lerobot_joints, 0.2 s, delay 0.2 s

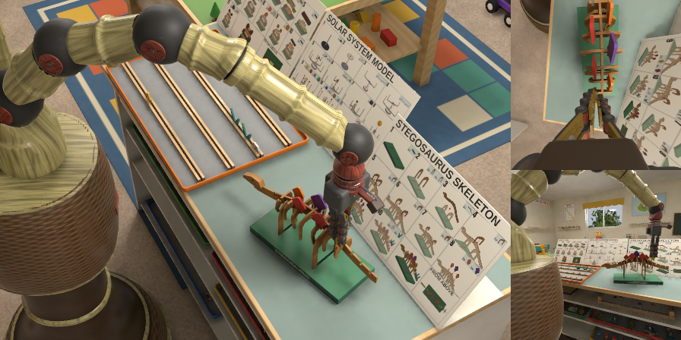R joints 20 43 18 62 0 57 -148, 726 -255 186, 0 0 -100, 79 62 0, 4. Torso joints 249. Camera 462 -1217 1466, 5 67 -74, 100 -9 -1
{"j1.pos": 20.2, "j2.pos": 42.5, "j3.pos": 18.0, "j4.pos": 62.5, "j5.pos": -0.1, "j6.pos": 56.9, "j7.pos": -148.2, "grip.pos": 3, "t1.pos": 249.2}

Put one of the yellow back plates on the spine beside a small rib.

{"j1.pos": 20.2, "j2.pos": 42.6, "j3.pos": 18.1, "j4.pos": 62.5, "j5.pos": -0.1, "j6.pos": 56.7, "j7.pos": -148.2, "grip.pos": 0, "t1.pos": 249.2}
